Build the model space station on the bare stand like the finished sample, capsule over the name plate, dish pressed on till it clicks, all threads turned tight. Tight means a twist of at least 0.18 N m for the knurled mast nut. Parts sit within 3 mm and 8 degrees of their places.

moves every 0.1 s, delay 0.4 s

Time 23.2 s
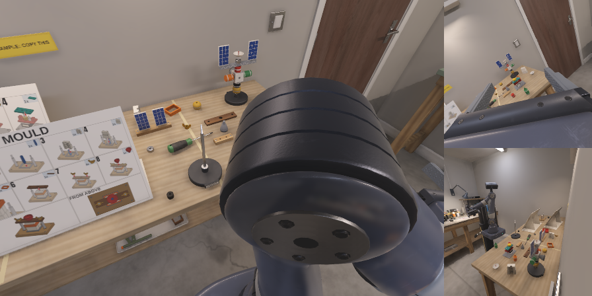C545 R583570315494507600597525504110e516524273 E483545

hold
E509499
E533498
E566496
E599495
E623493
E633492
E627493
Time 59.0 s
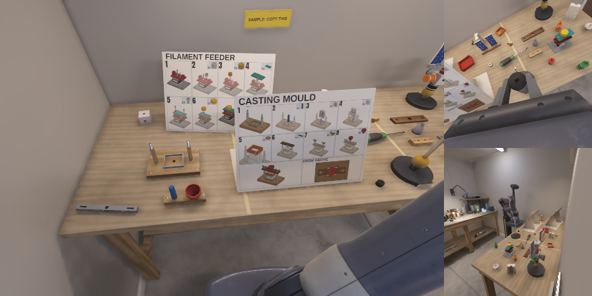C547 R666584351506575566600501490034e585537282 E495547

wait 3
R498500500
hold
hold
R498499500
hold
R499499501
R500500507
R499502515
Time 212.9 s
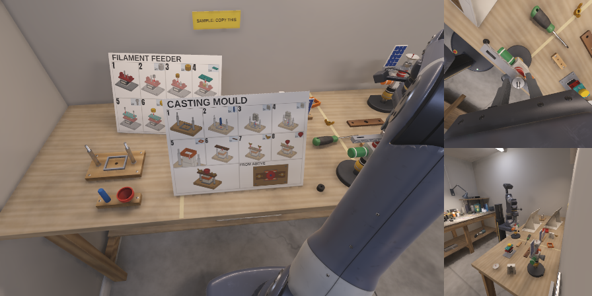C547 R616600357500600500518500598035e563530293 E495547

R500500499499445499500
R500499500499445499500
R500499500500445499500
R500500499500446500500
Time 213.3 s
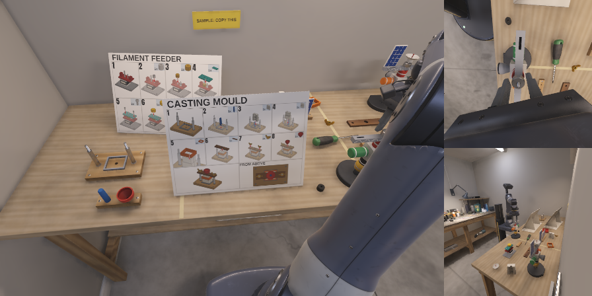C547 R616600357500600500440500580035e563530293 E495547

R500500499499445500500
R499500500499445499500
R499499500500445499500
R499499499500445499500
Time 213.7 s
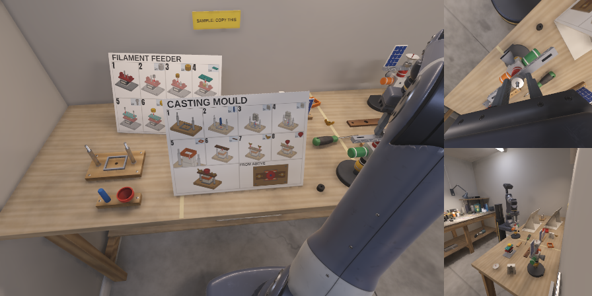C547 R616600357500600500401500510035e563530293 E495547

R500499499500445499500
R500500499500445500500
R500500500500446500500
R500500500500445499500
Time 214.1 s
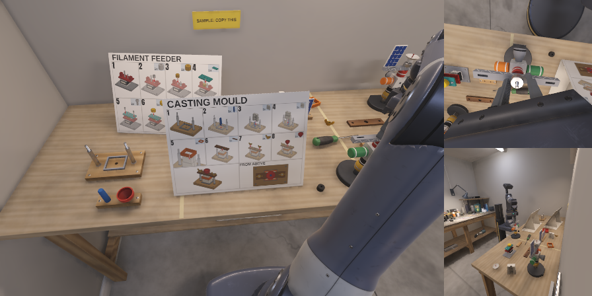C547 R616600357500600500425500434035e563530293 E495547

R500499499500444499500
R500499499500449499500
R500499500500469499500
R499500500500489500500
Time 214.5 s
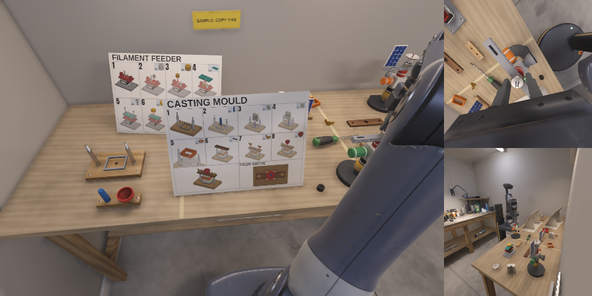C547 R616600357500600500497500400035e563531293 E495547

R499500499500498500500
R500500499
R500499499500500500486
hold
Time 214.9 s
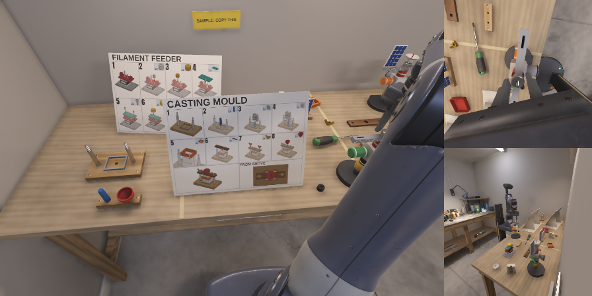C547 R616599357500600500553500415035e563530293 E495547

hold
hold
R500500500500504500500
R500500500500523500500
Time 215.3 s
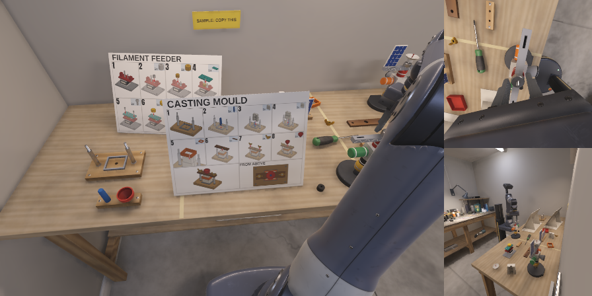C547 R616600357500600500554500416025e563530293 E495547

R500500500500544500500
R500500500500553501500
R500500499501555501500
R500500499501555501500
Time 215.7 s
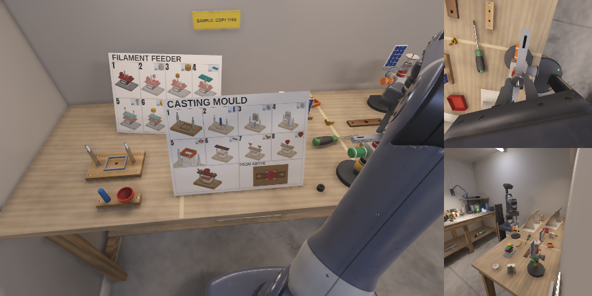C547 R616600357500600500548500412025e563530293 E495547

R500500499500555501500
R500499498500555501500
R500499498500555500500
R499499498500555500500
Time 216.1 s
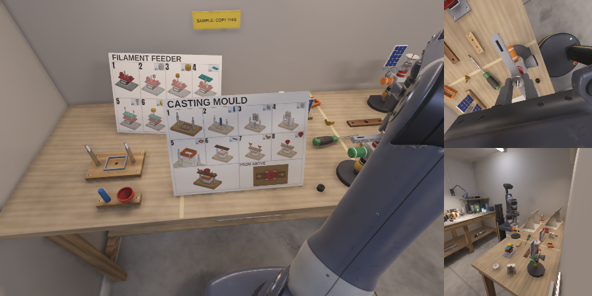C547 R616600357500600500472500404025e563531293 E495547

R499499498500556501500
R499499498501556501500
R499499498501554501500
R499499498500555501500
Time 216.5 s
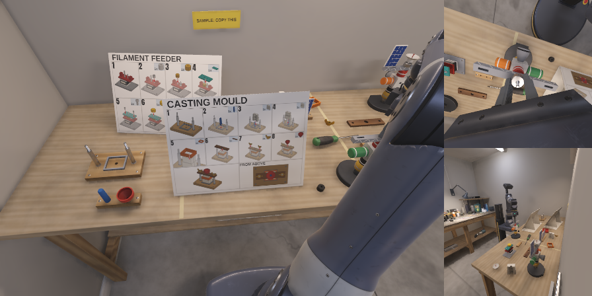C547 R616600357500600500411500454025e563531293 E495547

R498499498500555501500
R498499498500556501500
R498499498501556502500
R498499498501555502500
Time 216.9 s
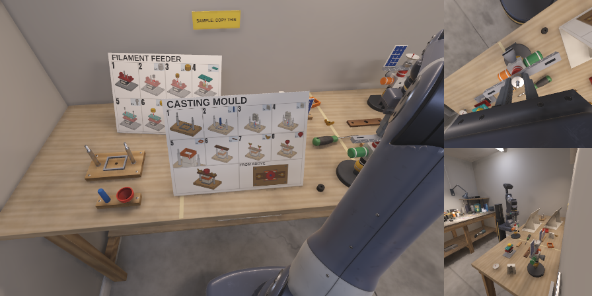C547 R616600357501600500410501544025e563531293 E495547

R497499498501554501500
R497499499501555501500
R498499499501555501500
R498499499501555501500
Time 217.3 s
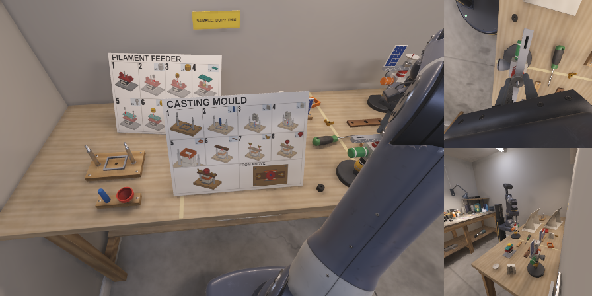C547 R617600357501600500462500592025e563531293 E495547

R498499500501555501500
R497499500501555501500
R497499500501555501500
R498499500501555501500
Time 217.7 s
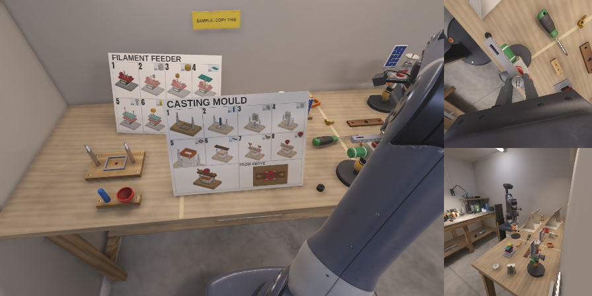C547 R616600357501600499542500591025e563531293 E495547

R498499500501555501500
R498499500501555501500
R498499500501551501500
R499499500501532500500
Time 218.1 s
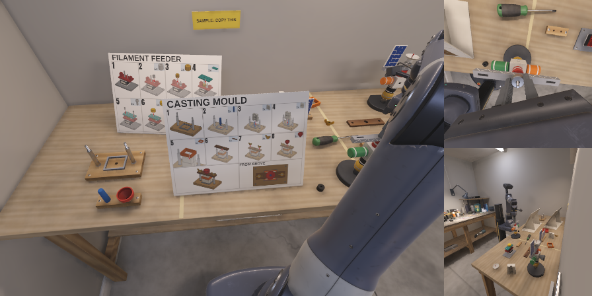C547 R616600357500600499595500531025e563531294 E495547

hold
R499499500
R499499500500500500500
hold
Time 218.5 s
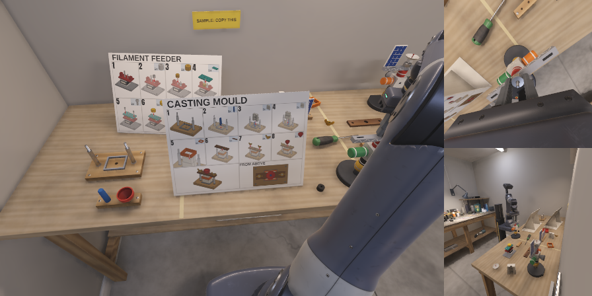C547 R616600357500600500590500457025e563531293 E495547

R499499500500500500510
hold
hold
hold
R500499499500497500500
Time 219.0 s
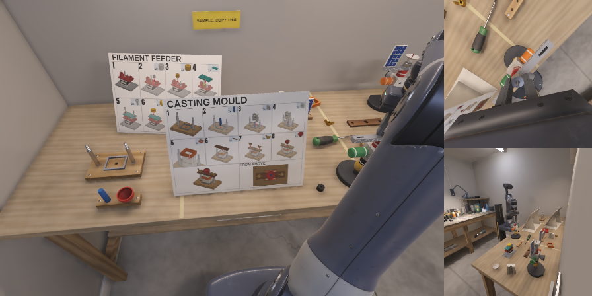C547 R616600357500600500589500453027e563531293 E495547

R500499499500478500500
R500500500500458500500
R500500500500450500500
R500500499500448499500
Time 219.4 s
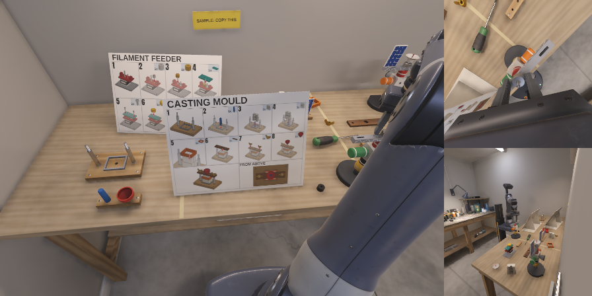C547 R616599357500600500591500459035e563531293 E495547

R499499499500447499500
R499499499500447499500
R500500500500448500500
R500500500499448500500
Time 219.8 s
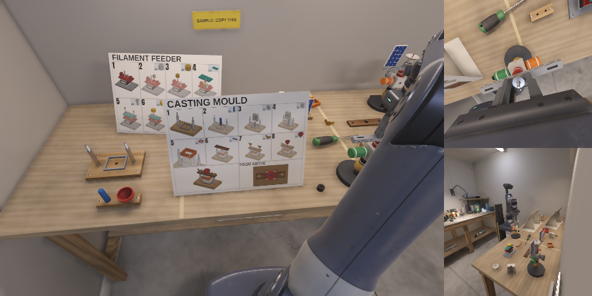C547 R616600357500600500598500522035e563531293 E495547

R500500500499448499500
R500499499500447499500
R500499499500447500500
R500499499500448500500
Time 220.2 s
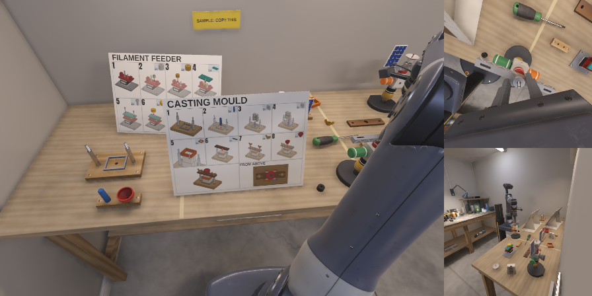C547 R616600357500600500553500585035e563531293 E495547

R499500499500448499500
R499500499500448499500
R500500500499447499500
R500499500499451499500
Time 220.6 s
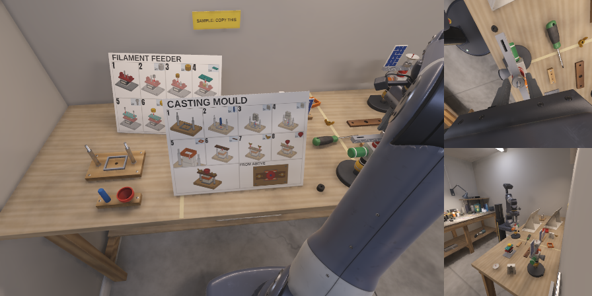C547 R616600357500600500478500598035e563531293 E495547

R500499500500469500500
hold
R500500499
hold
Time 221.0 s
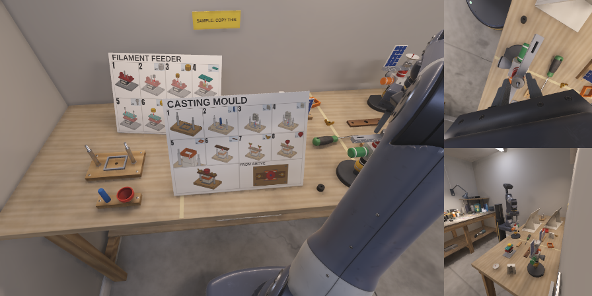C547 R616600357500600500417500555035e563530293 E495547

hold
hold
R500500499500500500481
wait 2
R499499500
hold
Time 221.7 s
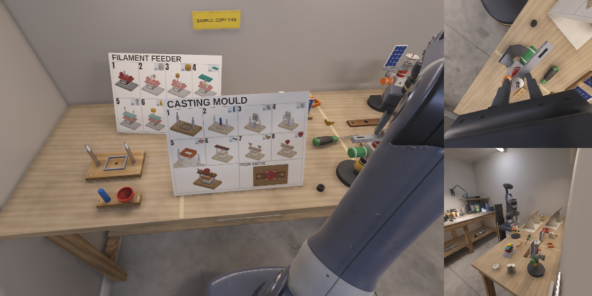C547 R616600357500600500412500547035e563530293 E495547

hold
R499499500500511500500
R499499500500530500500
R499499500500543500500
R499499500500547501500
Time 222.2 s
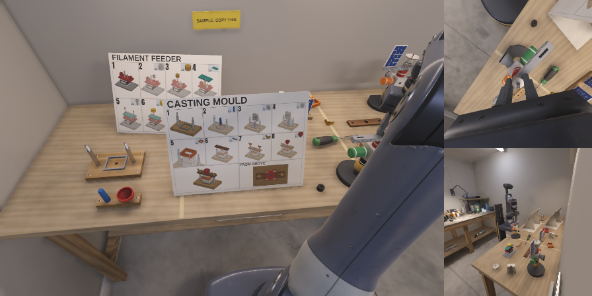C547 R616600357500600500412500547025e563530293 E495547

R500499500501548501500
R500499500501548501500
R500499499501548501500
R500499499501548500500
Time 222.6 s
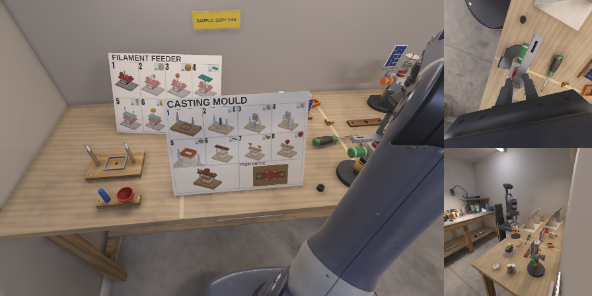C547 R616600357500600500442500581025e563531293 E495547

R500499499501548500500
R500499499501548500500
R500499499501548501500
R499499498501549501500
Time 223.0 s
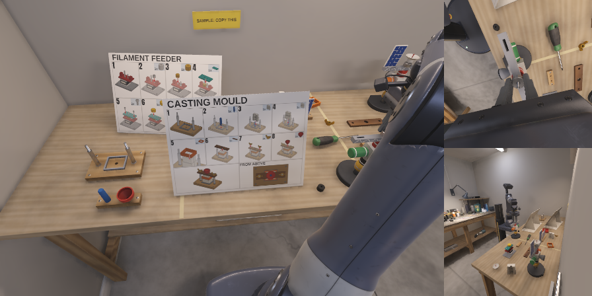C547 R616600357500600499510501600025e563531293 E495547

R499499498501548500500
R499499498501548500500
R499499498500538500500
R499499498500519500500
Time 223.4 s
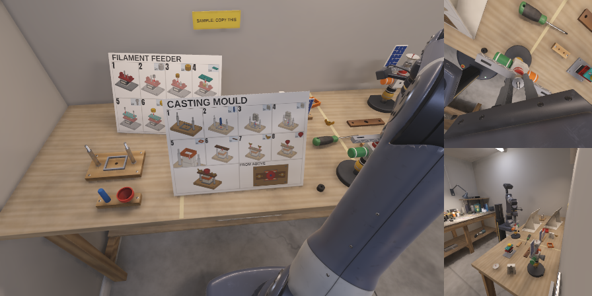C547 R616600357500600500573501568025e563531293 E495547

hold
hold
R499499500501500500516
hold
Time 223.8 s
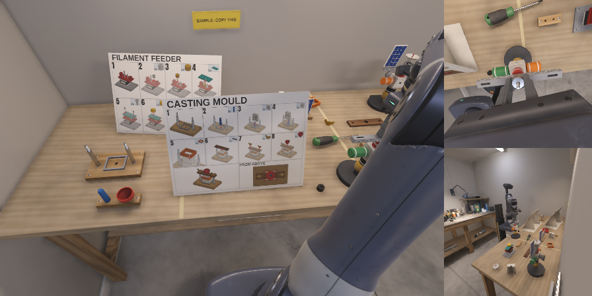C547 R616600357500600499599500515025e563531293 E495547

R499499499500500500500
hold
R500500500
hold
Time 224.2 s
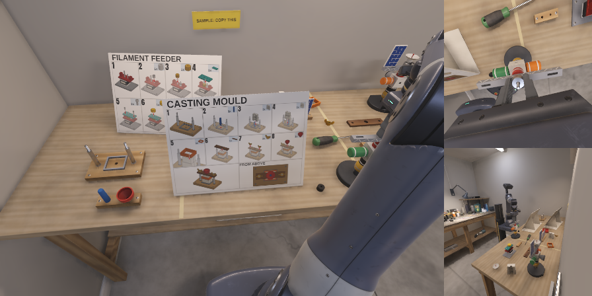C547 R616600357500600500599500514032e563530293 E495547

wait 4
R500499499
hold
hold
hold
R499499499500500500476
hold
hold
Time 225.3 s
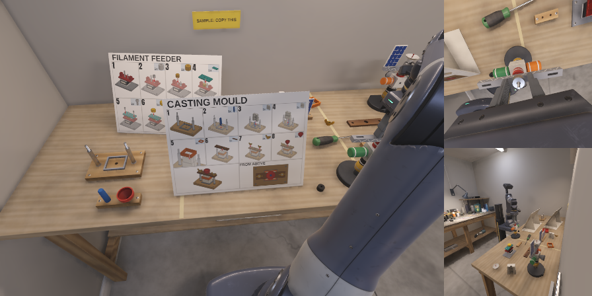C547 R616599357500600500599500514041e563531293 E495547

hold
R499500499
hold
R499500499500506500500
R499500499500518500500
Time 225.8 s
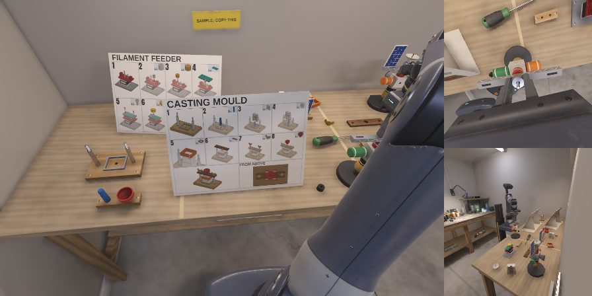C547 R616599357500600500599500514025e563530293 E495547

R499500499500520500500
R499500499500511500500
hold
hold
R498500499500501500515
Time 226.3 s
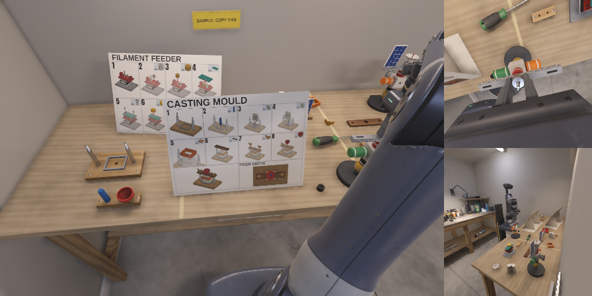C547 R616599357500600500600500499025e563530293 E495547

hold
hold
hold
hold
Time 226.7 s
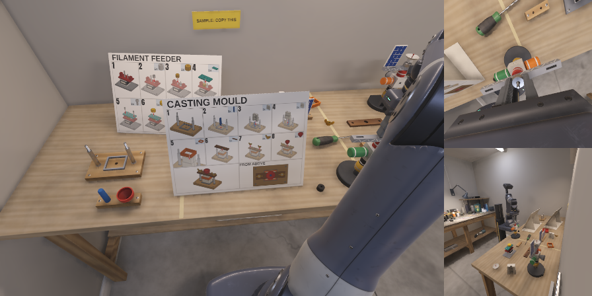C547 R616599357500600500600500494025e562530293 E495547

hold
R500493500
R500486500
R500480499
R500478499
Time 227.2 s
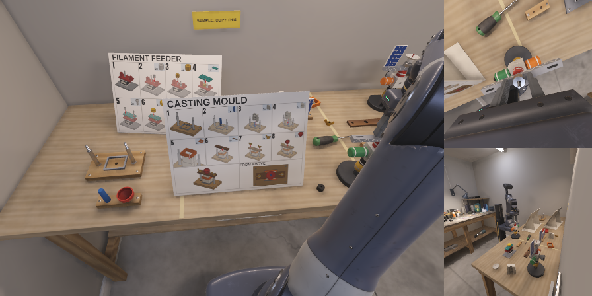C547 R616599357500600500600500494040e562530293 E495547

R500481499
R500487500
R499493500
hold
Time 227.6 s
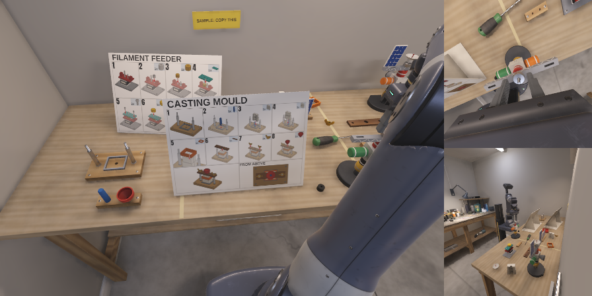C547 R616593357500600500600500494040e562530293 E495547

hold
R500500499
R501501501501500501503
R502505508503499501500
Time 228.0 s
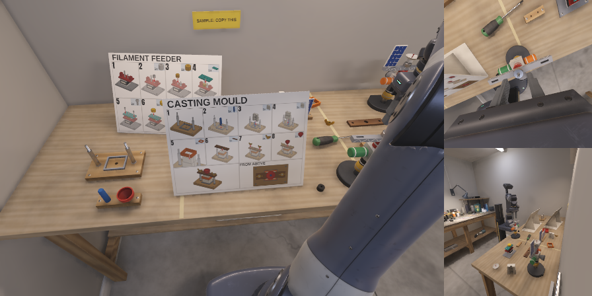C547 R616588357500600500600500493040e562530293 E495547

R504512518505496501508
R507520531509494502500
R509525540512493504507
R510529544514493504500
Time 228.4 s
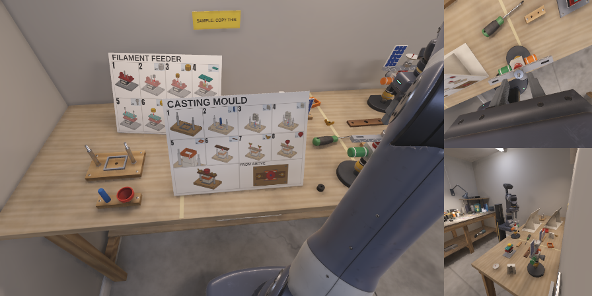C547 R616589358499600502600501494043e563531293 E495547

R511530545515494503506
R511527542515495502500
R510524538514496501500
R507518528510498501500
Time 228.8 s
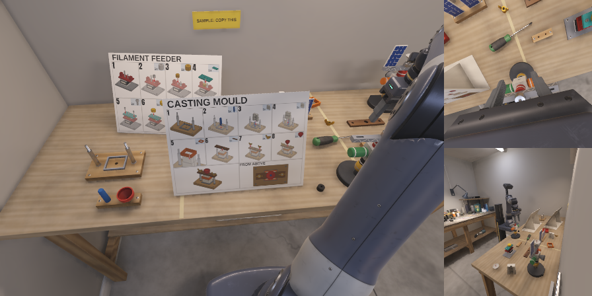C547 R621602377493598519600506506060e569536301 E495547

R504511517507499500500
R502505507
R500501502502500500503
R500499500
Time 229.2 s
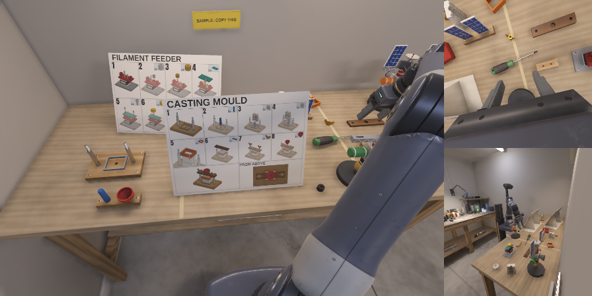C547 R624611390490594534599507511062e576543308 E495547

R500499499500500500500
hold
hold
hold
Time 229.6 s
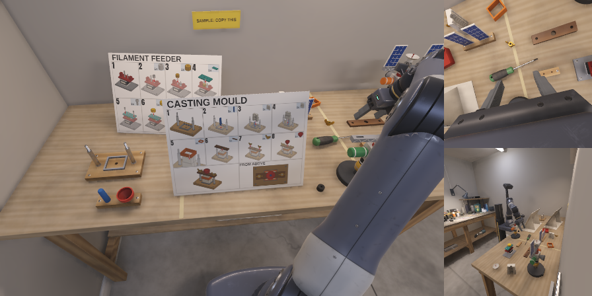C547 R625612393490592537599506512065e576544308 E495547

B498495500
B495487500
B491477500
B487468500
B484459500
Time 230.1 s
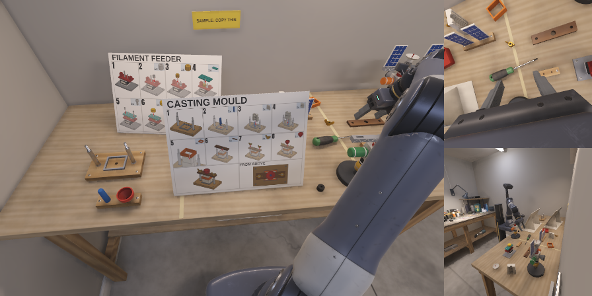C547 R625612392490592537599506512065e577544308 E495547

B481452500
B479447500
B478443500
B476438500
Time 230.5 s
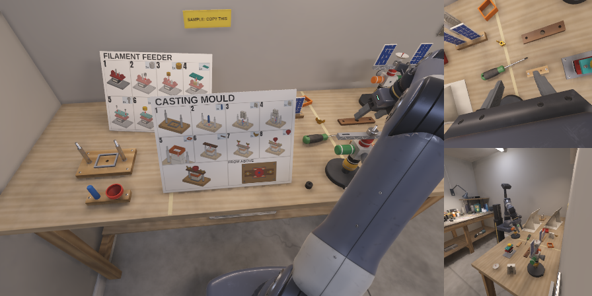C547 R625612392490592537599506512065e574544309 E495547

B475437500
B475436500
B476438500
B476439500
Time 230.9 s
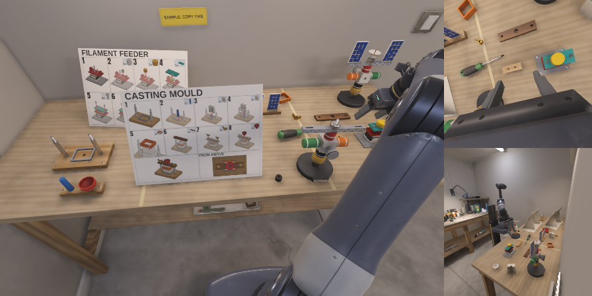C547 R625612392490592537599506512065e573544309 E495547

B478444500
B480449500
B483456500
B486464500
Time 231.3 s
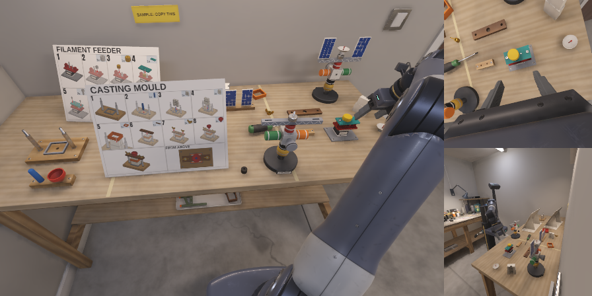C547 R625612392490592537599506512065e573544309 E495547

B489472500
B492481500
B496491500
hold
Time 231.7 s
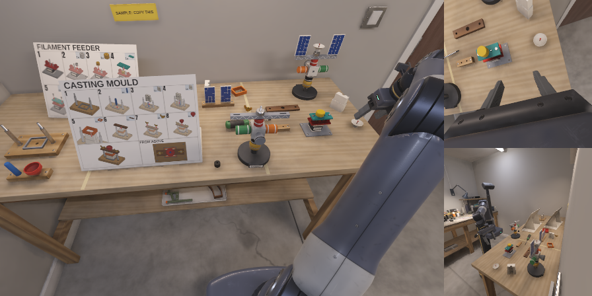C547 R625612392490592537599506512065e576544309 E495547

hold
hold
hold
hold
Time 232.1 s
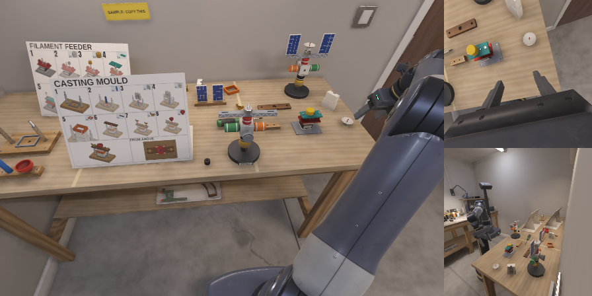C547 R625612392490592537599506512065e576544308 E495547

R501504506502500500500
R503509513505499500500
R506516521508499500500
R510520527511500500500
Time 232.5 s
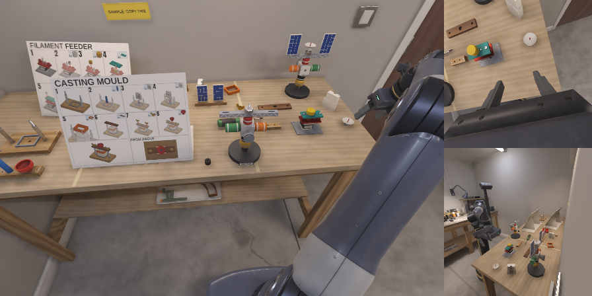C547 R625612392490592537599506512065e576544308 E495547

R513525531513501500500
R514527532513501500500
R514527529512502499500
R514524524511503499500
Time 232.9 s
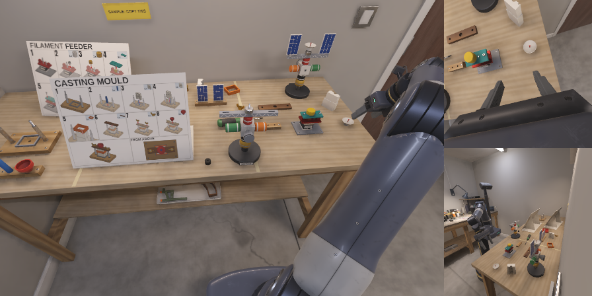C547 R628618401489588547599505514065e580549312 E495547

R511517517509503499500
R508512510506502499500
R505506505504502499500
R504504503
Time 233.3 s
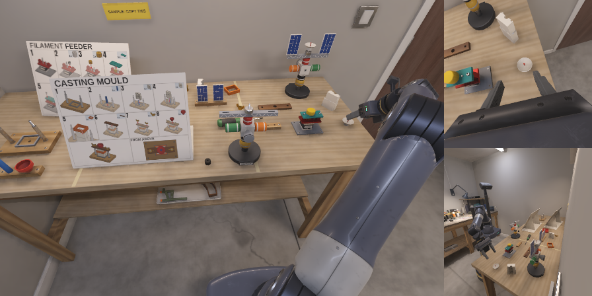C547 R634630414491579561599502512065e586558318 E495547

hold
R500500500
hold
hold
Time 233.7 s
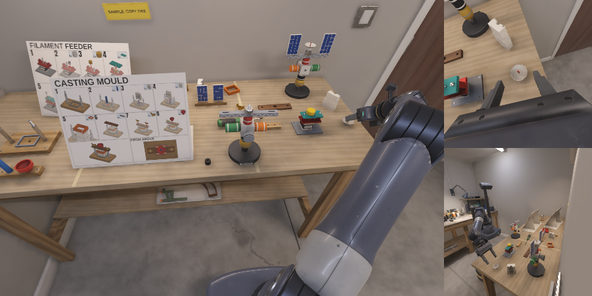C547 R637634417494575566600500509065e587562320 E495547

hold
R498508505
R496517511
R496521514
R497517514501500499500
R498514512
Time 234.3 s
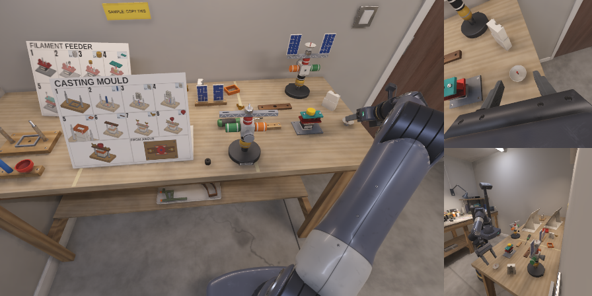C547 R637634418494575566600500509065e588563321 E495547

R498510509
R499506504
R499501501
hold
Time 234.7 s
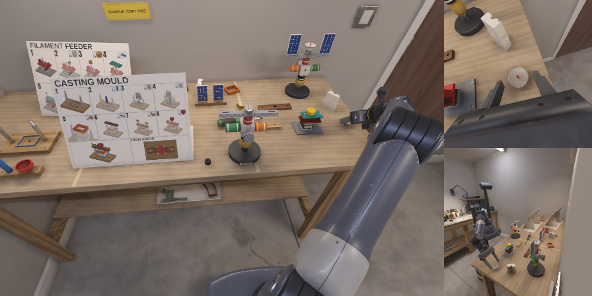C547 R636643424494574567600500509065e588570325 E495547

R499499499500500500460
R499499499500500500460
R500499499500500500460
R500499499500500500460
